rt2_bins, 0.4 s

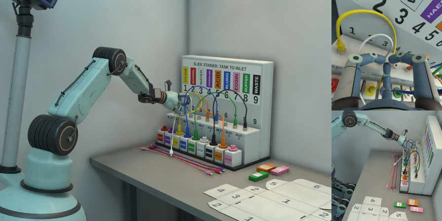R 761 220 213, 93 -10 -34, -12 -99 -4, 8, tips 0 -11 132, 11 6 132, -10 6 132. Base. Camera -595 -1218 610, 63 75 -21, 76 -65 0

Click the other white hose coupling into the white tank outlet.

0 102 149 139 120 108 129 255 128 125 131 131 130 132 124 130 132 128 128 128
